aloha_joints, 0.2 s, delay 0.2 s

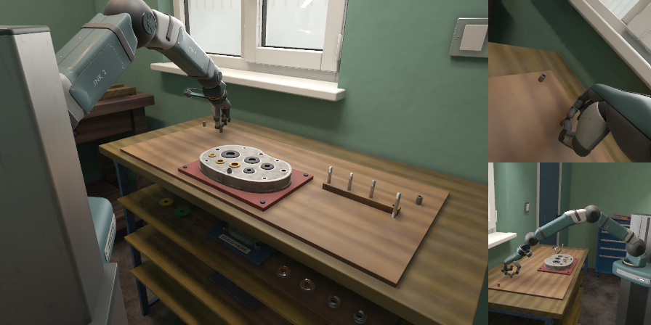R joints 35 51 70 22 0, 659 -407 26, 0 0 -100, 81 -58 0, 1, tips 17 34 107, 19 56 108, 6 43 67. Torso joints 552. Base. Camera -421 -224 385, 88 -22 -41, -24 -97 1
[0.617, 0.883, 1.221, 0.391, 0.004, 0.01, 0.017, 0.034, 0.107, 0.019, 0.056, 0.108, 0.006, 0.043, 0.067, 0.552, 0.000, 0.000, 0.000]

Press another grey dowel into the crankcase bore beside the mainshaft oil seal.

[0.658, 0.765, 1.366, 0.362, 0.002, 0.00, 0.018, 0.037, 0.105, 0.019, 0.052, 0.106, 0.006, 0.044, 0.065, 0.552, 0.000, 0.000, 0.000]
